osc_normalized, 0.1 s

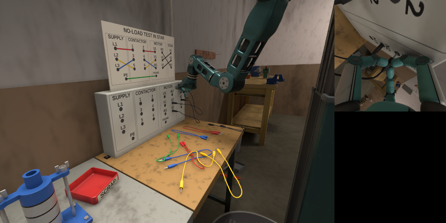R 548 -262 217, 60 -54 -59, 29 -54 79, 10, tips 0 -15 136, 10 6 136, -12 7 136. Base. Camera 45 667 381, 55 -79 -27, -82 -57 -4

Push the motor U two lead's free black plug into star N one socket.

[0.005, 0.000, 0.000, 0.000, 0.000, 0.000, 1.00, 0.000, 0.000, 0.000, 0.000, 0.000, 0.000, 0.000, 0.000, 0.000, 0.000, 0.000, 0.000]
